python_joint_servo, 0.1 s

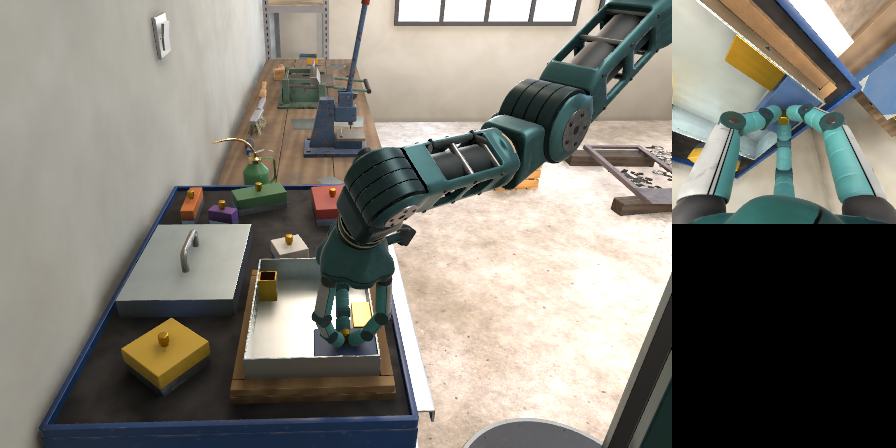R joints -61 52 42 -36 -104 -68, 400 454 1032, 5 11 -99, -58 81 6, 9, tips 0 -13 152, 11 6 152, -11 6 152. Torso joints 832. Base. Camera 204 924 1485, 36 -79 -49, -91 -41 0
arm.servo_j([-1.068, 0.908, 0.727, -0.629, -1.809, -1.183])
arm.gripper.move(0.009)
arm.move_thumb(0.000, -0.013, 0.152)
arm.move_index(0.011, 0.006, 0.152)
arm.move_middle(-0.011, 0.006, 0.152)
torso.move(0.832)
base.move(0.000, 0.000, 0.000)

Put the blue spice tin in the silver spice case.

arm.servo_j([-1.070, 0.904, 0.735, -0.629, -1.813, -1.184])
arm.gripper.move(0.004)
arm.move_thumb(0.000, -0.012, 0.152)
arm.move_index(0.010, 0.005, 0.152)
arm.move_middle(-0.010, 0.005, 0.152)
